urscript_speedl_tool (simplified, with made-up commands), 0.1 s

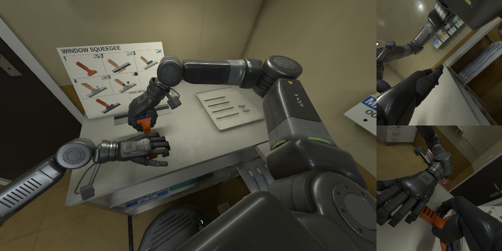R -133 374 295, -1 100 3, -94 0 -35, 23, tips 15 29 124, 24 65 125, 7 69 125, -10 43 56, -22 42 51. L -80 426 195, 48 85 20, -84 52 -19, 0, tips 63 -96 80, 23 -80 105, 5 -84 111, -13 -78 106, -32 -69 91. Base. Head -29 44. Camera 1288, 5 77 63, 100 -6 0

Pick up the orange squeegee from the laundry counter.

right: speedl(in_tool([0.000, 0.000, 0.000, 0.00, 0.00, 0.00]), a=5)
right: rq_move(234)
right: set_thumb([0.000, 0.000, 0.000])
right: set_index([0.000, 0.000, 0.000])
right: set_middle([0.000, 0.000, 0.000])
right: set_ring([0.000, 0.000, 0.000])
right: set_little([0.000, 0.000, 0.000])
left: speedl(in_tool([0.000, 0.000, 0.000, 0.00, 0.00, 0.00]), a=5)
left: rq_move(255)
left: set_thumb([0.000, 0.000, 0.000])
left: set_index([0.000, 0.000, 0.000])
left: set_middle([0.000, 0.000, 0.000])
left: set_ring([0.000, 0.000, 0.000])
left: set_little([0.000, 0.000, 0.000])
set_base([0.000, 0.000, 0.00])
set_head([0.00, 0.00])
